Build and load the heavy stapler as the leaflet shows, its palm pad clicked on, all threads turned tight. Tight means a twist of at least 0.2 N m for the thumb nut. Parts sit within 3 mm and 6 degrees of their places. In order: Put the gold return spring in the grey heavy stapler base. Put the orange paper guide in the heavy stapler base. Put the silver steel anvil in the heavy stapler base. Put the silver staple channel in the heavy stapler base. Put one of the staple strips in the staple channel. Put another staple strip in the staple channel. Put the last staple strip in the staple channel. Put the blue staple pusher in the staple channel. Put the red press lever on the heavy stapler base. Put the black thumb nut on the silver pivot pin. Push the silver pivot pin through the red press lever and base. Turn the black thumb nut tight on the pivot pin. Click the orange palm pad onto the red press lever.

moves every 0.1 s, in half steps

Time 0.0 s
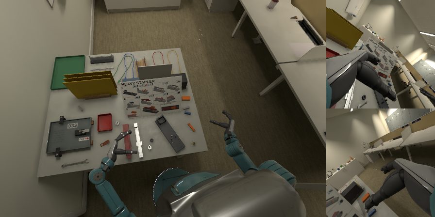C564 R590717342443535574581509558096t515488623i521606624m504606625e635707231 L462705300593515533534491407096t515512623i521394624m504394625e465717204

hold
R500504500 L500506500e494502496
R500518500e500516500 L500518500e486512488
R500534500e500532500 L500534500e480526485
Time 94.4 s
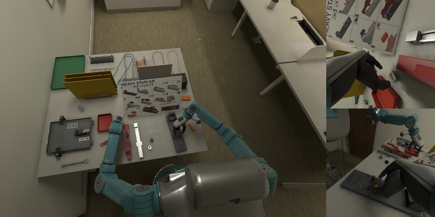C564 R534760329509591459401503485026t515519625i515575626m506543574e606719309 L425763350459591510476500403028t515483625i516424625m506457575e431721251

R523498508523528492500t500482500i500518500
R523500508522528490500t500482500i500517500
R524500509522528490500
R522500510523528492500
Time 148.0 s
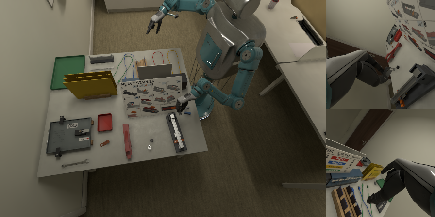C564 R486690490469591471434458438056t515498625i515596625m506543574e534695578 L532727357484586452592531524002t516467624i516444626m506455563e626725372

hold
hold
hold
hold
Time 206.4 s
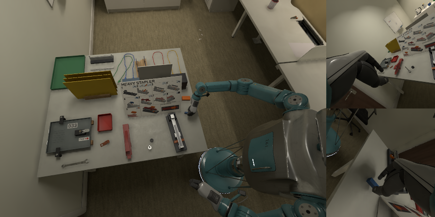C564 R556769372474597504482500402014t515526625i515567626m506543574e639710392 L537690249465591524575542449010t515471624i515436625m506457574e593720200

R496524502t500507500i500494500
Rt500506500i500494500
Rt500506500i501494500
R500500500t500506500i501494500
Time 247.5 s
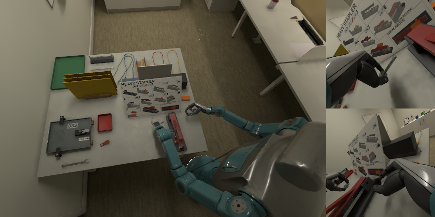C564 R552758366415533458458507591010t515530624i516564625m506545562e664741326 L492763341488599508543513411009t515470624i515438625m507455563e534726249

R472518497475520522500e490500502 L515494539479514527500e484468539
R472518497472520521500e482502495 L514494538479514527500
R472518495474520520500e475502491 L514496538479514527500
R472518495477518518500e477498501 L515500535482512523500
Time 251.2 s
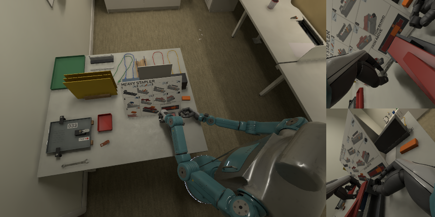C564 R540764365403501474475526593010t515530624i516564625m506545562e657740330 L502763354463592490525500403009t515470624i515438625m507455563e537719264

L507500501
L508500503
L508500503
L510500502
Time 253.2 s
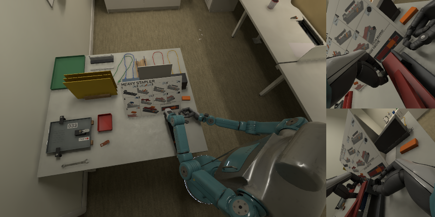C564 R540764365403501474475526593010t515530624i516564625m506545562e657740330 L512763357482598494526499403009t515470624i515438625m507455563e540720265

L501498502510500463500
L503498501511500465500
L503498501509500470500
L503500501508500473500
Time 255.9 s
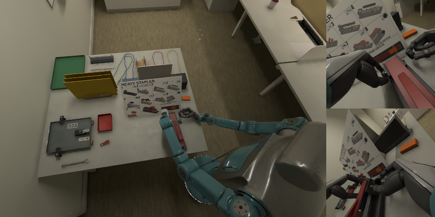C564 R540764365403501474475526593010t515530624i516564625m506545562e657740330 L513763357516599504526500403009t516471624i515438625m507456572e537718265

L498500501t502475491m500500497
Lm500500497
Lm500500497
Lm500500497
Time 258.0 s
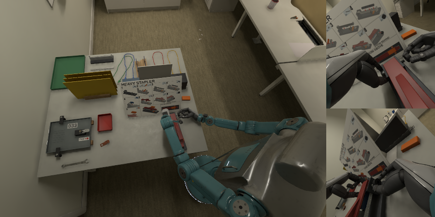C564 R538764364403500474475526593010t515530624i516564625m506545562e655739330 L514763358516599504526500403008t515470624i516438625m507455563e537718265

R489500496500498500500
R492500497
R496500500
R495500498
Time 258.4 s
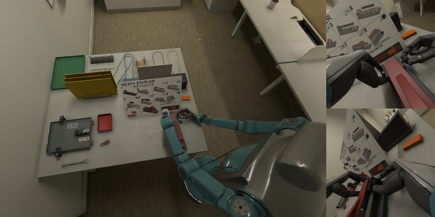C564 R536764363404500473474526593010t515530624i516564625m506545562e653739331 L514763358516599504526500403008t515470624i516438625m507455563e537718265

R493500499
R493500499
R495500498
R496500500
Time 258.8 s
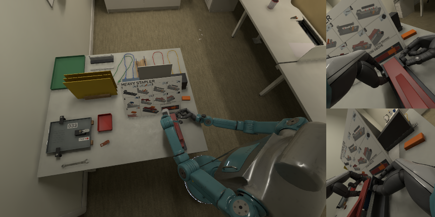C564 R535764363404500473474526593010t515530624i516563625m506545562e652739331 L514763358516599504526500403008t516470624i515438625m507455563e537718265

R496502500
hold
R496500500
R500500500 L500500500
hold
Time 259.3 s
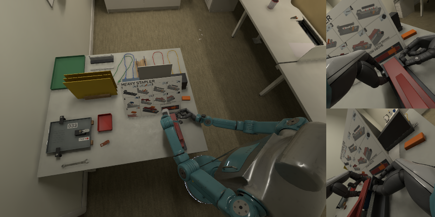C564 R535764363404500473474526593010t516529624i516563625m506545562e652739331 L514763357516599504526500403008t516470624i515438625m507455563e537718265

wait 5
R497500499
R497500497
R495500498
hold
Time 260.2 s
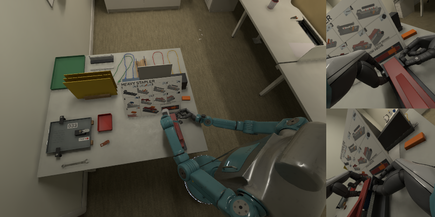C564 R534764363404500473474526593010t516529624i516563625m506545562e652739331 L514763357516599504526500403008t516470624i515438625m507455563e537718265

hold
Rt501511497i502489497
Rt500501499i500499499m500500502
Rt500495500i500505500
Rt496496500i503504500m500500503
Rt491499500i509501500m500500503
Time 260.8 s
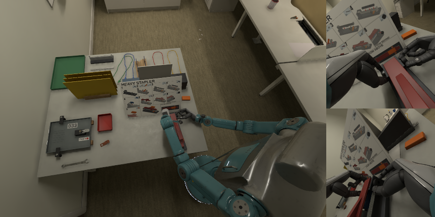C564 R534764363404500473474526593015t515526624i516566625m506545565e651739331 L514763357516599504526500403008t516470624i516438625m507455563e537718265

Rt486504500i513496500
Rt487507500i513493500
Rt493508500i506493500m500500501
Rt502510500i499491499m500500501
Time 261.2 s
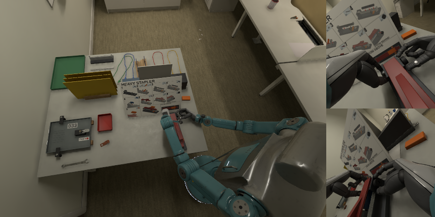C564 R534764363404500473474526593007t500531624i531561625m506545567e651739331 L514763357516599504526500403008t516470624i516438625m507455563e537718265

Rt508512499i493489497m500500502
Rt509511499i493489497
Rt510507499i495492497
Ri495492497
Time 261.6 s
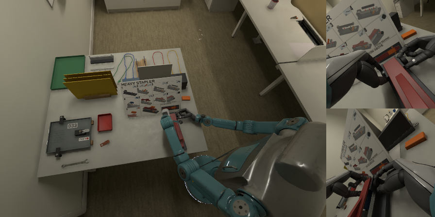C564 R534764363404500473474526593002t503535625i528558626m506545569e651739331 L514763357516599504526500403008t516470624i516438625m507455563e537718265

Rt511506498i495492496
Rt511507497i494492496
Rt512508497i494492496
Rt512510497i494491496
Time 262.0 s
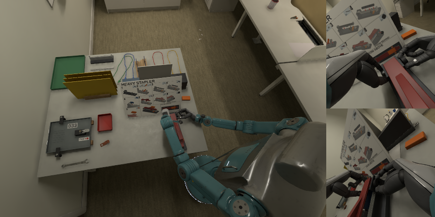C564 R534764363404500473474526593006t507531624i524560625m506545569e651739331 L514763357516599504526500403008t516470624i516438625m507455563e537718265

Rt511511497i494490497
hold
Rt507513496
Rt503498500i499502500
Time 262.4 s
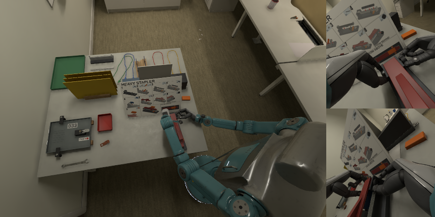C564 R534764363404500473474526593010t516529625i516563626m506545569e651739331 L514763357516599504526500403008t516470624i516438625m507455563e537718265

Rt502496500i499505500
Rt499496500i500504500
Rt493498499i506502499
Rt487502499i512498499
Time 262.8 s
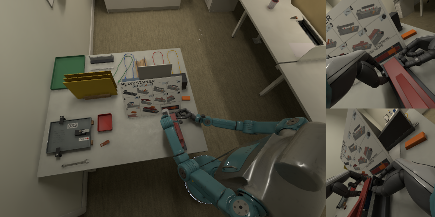C564 R534764363404500473474526593016t515525625i517567626m506545569e651739331 L514763357516599504526500403008t516470624i516438625m507455563e537718265

Rt484506500i514494500
Rt489508500i510493500
Rt498509500i503491499
Rt506512499i496489498
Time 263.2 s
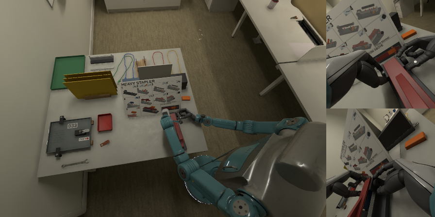C564 R534764363404500473474526593007t500531624i531561625m506545569e651739331 L514763357516599504526500403008t516470624i516438625m507455563e537718265

Rt509512499i493488497
Rt510507500i494491498
Rt510507499i494492497
Rt511507498
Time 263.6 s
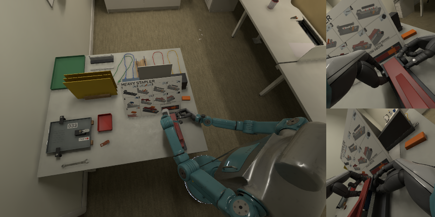C564 R534764363404500473474526593002t503534625i528558626m506545569e651739331 L514763357516599504526500403008t516470624i516438625m507455563e537718265

Rt511508498i494492496
Rt512509497i494492496
Rt512510497i493491496
Rt512511496i494490496
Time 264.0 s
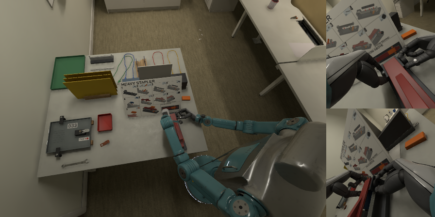C564 R534764363404500473474526593009t508530625i522562626m506545569e651739331 L514763357516599504526500403008t516470624i516438625m507455563e537718265

Rt511512496i496489496
hold
Rt504501500i498501500
Rt502497500i498504500
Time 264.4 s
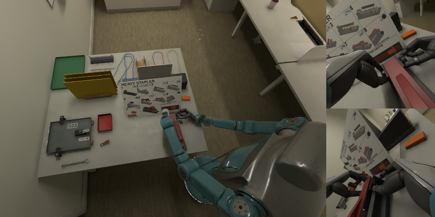C564 R534764363404500473474526593012t516528625i516564626m506545569e651739331 L514763357516599504526500403008t516470624i516438625m507455563e537718265

Ri499504500
Rt496498499i503503499
Rt489501500i510500500
Rt484505500i514495500
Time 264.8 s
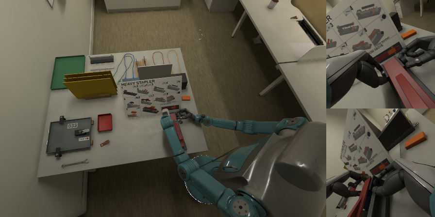C564 R534764363404500473474526593016t512525624i519567625m506545569e651739331 L514763357516599504526500403008t516470624i516438625m507455563e537718265

Rt486507500i513493500
Rt495509499i506492499
Rt503511499i498490498
Rt509512498i493488497
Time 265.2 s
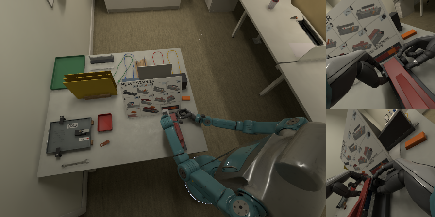C564 R534764363404500473474526593003t501534624i530559625m506545569e651739331 L514763357516599504526500403008t516470624i516438625m507455563e537718265

Rt511508500
hold
Rt511507499i495491497
Rt511508498i494491497
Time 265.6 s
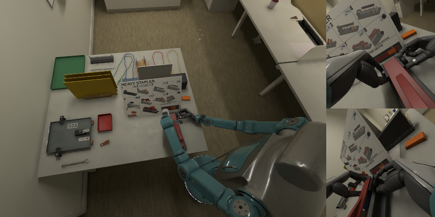C564 R534764363404500473474526593004t504533625i528559626m506545569e651739331 L514763357516599504526500403008t516470624i516438625m507455563e537718265

Rt512509497i493491496
Rt512510497i493491496
Rt511511497i494490496
Rt510512496i495489496 Lt503475491i504523491
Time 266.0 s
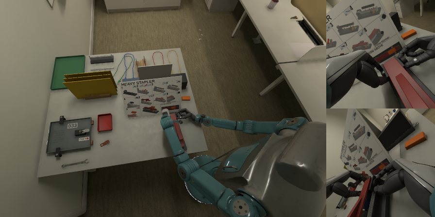C564 R534764363404500473474526593010t512529625i520562626m506545569e651739331 L514763357516599504526500403008t516470624i516438625m507455563e537718265

Rt508513496
Rt503501499i497501500
Rt501498499i498503500
Rt501496499i499505500
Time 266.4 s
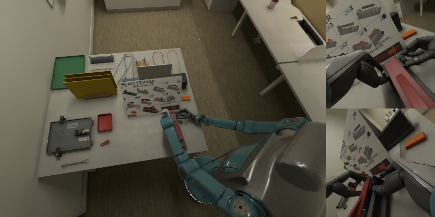C564 R534764363404500473474526593013t516527625i515564626m507545569e651739331 L514763357516599504526500403008t516470624i517437625m507455563e537718265

Rt498497500i501504500
Rt492499500i507501500
R500500500t486504500i513497500
Rt485507500i514493500
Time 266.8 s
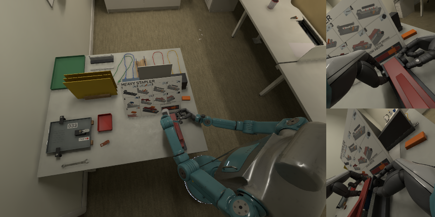C564 R534764363404500473474526593016t509525624i522567626m506545569e651739331 L514763357516599504526500403008t516470624i517437625m507455563e537718265

Rt491508500i509492499
Rt500510500i501491499
Rt507512499i495489497
Rt509512499i493488497
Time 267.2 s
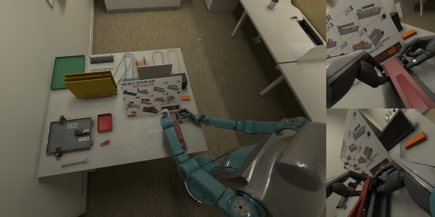C564 R534764363404500473474526593002t502535625i529557625m506545569e651739331 L514763357516599504526500403008t516470624i517437625m507455563e537718265

Rt510507499i495492497
Ri495492497
Rt511506498i494492496
Rt511507497i493492496
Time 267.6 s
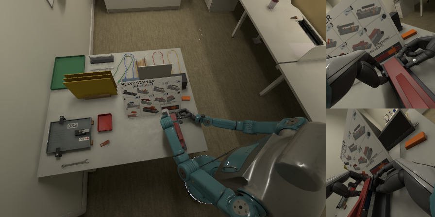C564 R534764363404500473474526593004t505533625i527558625m506545569e651739331 L514763357516599504526500403008t516469624i517437625m507455563e537718265

Rt511508497i493492496
Rt512510497i494491497
Ri495490497
Rt510513497i496490497
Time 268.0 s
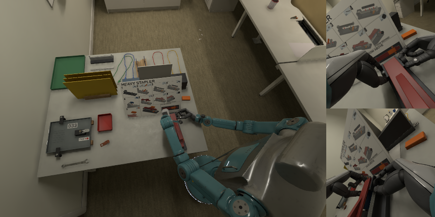C564 R534764363404500473474526593010t512529625i519562626m506545569e651739331 L514763357516599504526500403008t516470624i517437625m507455563e537718265

Rt508513496
Rt503499499i497502499
Rt502496499i499505499
Rt500496500
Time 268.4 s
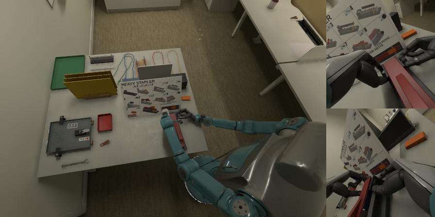C564 R534764363404500473474526593013t517527624i515565625m507545569e651739331 L514763357516599504526500403008t516470624i517437625m507455563e537718265

Rt495498500i505503500
Rt488502500i511499501
Rt484506500i514494501
Rt487508500i511492500
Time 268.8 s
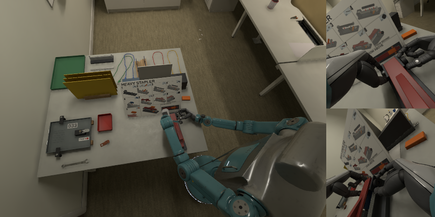C564 R534764363404500473474526593015t509526624i523567626m506545569e651739331 L514763357516599504526500403008t516470624i517437625m507455563e537718265

Rt496509500i504491499
Rt505511499i497490498 Lt504476491
Rt510512499i494488497
Rt510507499i494491497
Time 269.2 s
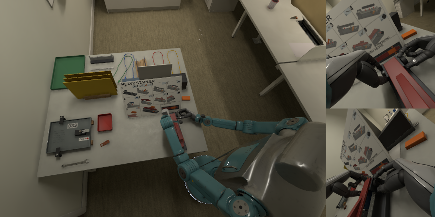C564 R534764363404500473474526593002t502535625i529558625m506545569e651739331 L514763357516599504526500403008t517470624i517437625m507455563e537718265

Rt510507499
Rt510507498i494492496
Rt511507498i494492496
Rt512508497i494492496
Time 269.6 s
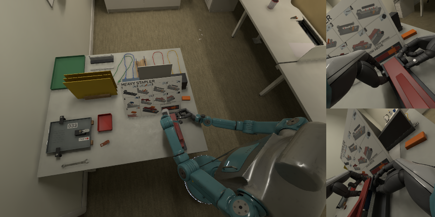C564 R534764363404500473474526593005t505532624i526560625m506545569e651739331 L514763357516599504526500403008t517470624i517437625m507455563e537718265

Rt512509497i494491496
Rt512511497i494490497
Rt511512497i495489497
Rt510513496
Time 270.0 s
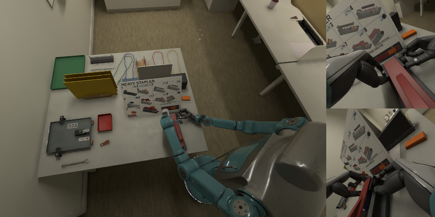C564 R534764363404500473474526593011t512529625i518563626m506545569e651739331 L514763357516599504526500403008t517470624i517437625m507455563e537718265

Rt504500499i497500499
Rt502497499i498503499
Rt502497500i499505500
Rt498498500i502503500
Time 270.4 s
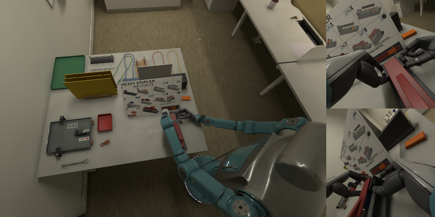C564 R534764363404500473474526593015t516526624i515566625m507545569e651739331 L514763357516599504526500403008t517470624i517437625m507455563e537718265

Rt491500500i509500500
Rt485504500i513496500
Rt486507500i514493500
R500500500t492509500i507492500
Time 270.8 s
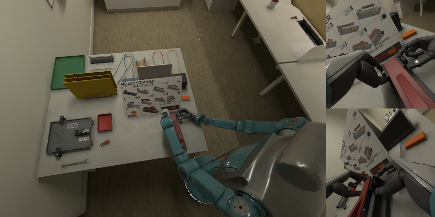C564 R534764363404500473474526593012t503528625i528564626m506545569e651739331 L514763357516599504526500403008t517470624i517437625m507455563e537718265

Rt502510499i500491498
Rt508512499i494488497
Rt509511498i493488496
Rt510507499i494491497
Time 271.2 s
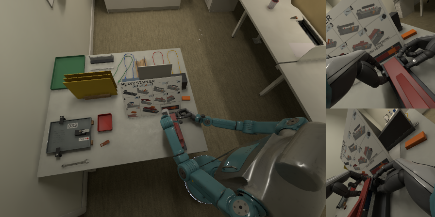C564 R534764363404500473474526593002t502535624i529558625m506545569e651739331 L514763357516599504526500403008t517470624i517437625m507455563e537718265

Rt511507499
Rt512507499i494492497
Rt511508498i493492496
Rt512509497i493491496
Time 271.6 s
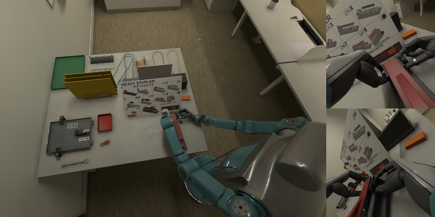C564 R534764363404500473474526593007t507531625i525561626m506545569e651739331 L514763357516599504526500403008t517470624i517437625m507455563e537718265

Rt511510497i493490496
Rt511511496i495489496
Rt509513496
Ri499489497
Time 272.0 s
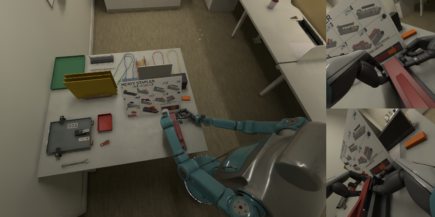C564 R534764363404500473474526593010t516528625i517562625m506545569e651739331 L514763357516599504526500403008t517470624i517437625m507455563e537718265

Rt501499499i498503500
Rt500496499i498505500
Rt499496500i500505500
Rt493498500i506502500
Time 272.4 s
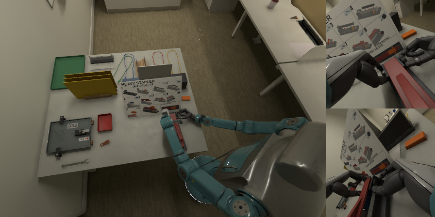C564 R534764363404500473474526593015t516526624i515566625m507545569e651739331 L514763357516599504526500403008t517470624i517437625m507455563e537718265

Rt487502500i512498500
Rt484507500i514494500
Rt489508500i510493500
Rt498510500i503492499
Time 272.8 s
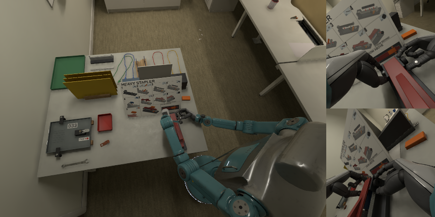C564 R534764363404500473474526593009t501530625i530562626m506545569e651739331 L514763357516599504526500403008t517470624i517437625m507455563e537718265

Rt506511499i496489498
Rt509512498i493488496
Rt510507499i494491497
Rt510506499i495492497
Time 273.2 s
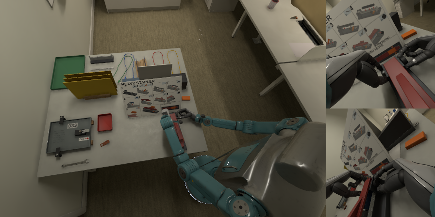C564 R534764363404500473474526593001t502536624i528557625m506545569e651739331 L514763357516599504526500403008t517470624i517437625m507455563e537718265

Rt511506499i495492497
Rt511507498i494492496
Rt511508497i493492496
Rt512509497i494491496
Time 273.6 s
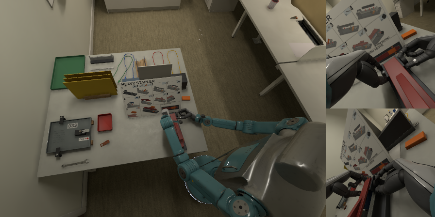C564 R534764363404500473474526593007t507531625i523561625m506545569e651739331 L514763357516599504526500403008t517470624i517437625m507455563e537718265

Rt511511497i494490497
Rt511512497
Rt509513496
Rt504500499i498501499
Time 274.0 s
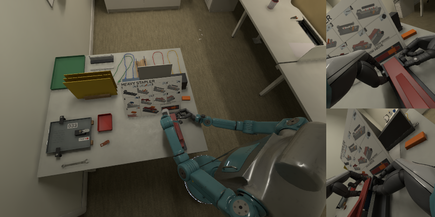C564 R534764363404500474474526593010t515529625i516563626m506545569e651739331 L514763357516599504526500403008t517470624i517437625m507455563e537718265

Rt502497499i499504499
Rt501497500i499505500
Rt496498500i503503500
Rt489500500i509500500
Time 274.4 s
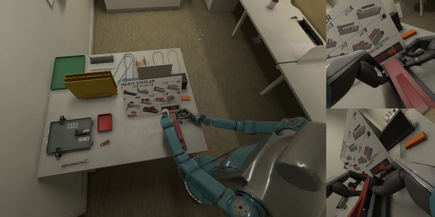C564 R534764363404500473474526593015t516525624i516567625m507545569e651739331 L514763357516599504526500403008t517470624i517437625m507455563e537718265

Rt485505500i514496500
Rt486507500i513493500
Rt494509500i506492500
Rt503511499i498490498
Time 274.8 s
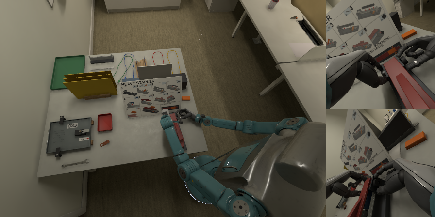C564 R534764363404500473474526593007t500531625i531561625m506545569e651739331 L514763357516599504526500403008t517470624i517437625m507455563e537718265

Rt509512499i494488497
Rt511508499i494491497
hold
Rt510507499i494492497
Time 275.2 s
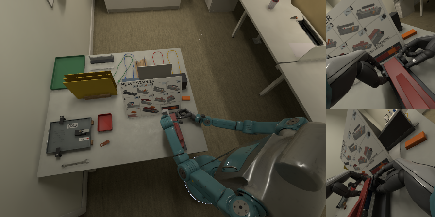C564 R534764363404500473474526593002t503534625i528558625m506545569e651739331 L514763357516599504526500403008t517470624i517437625m507455563e537718265

Rt511507498i494492496
Rt511508497i493492496
Rt512509497i493491496
Rt512510497
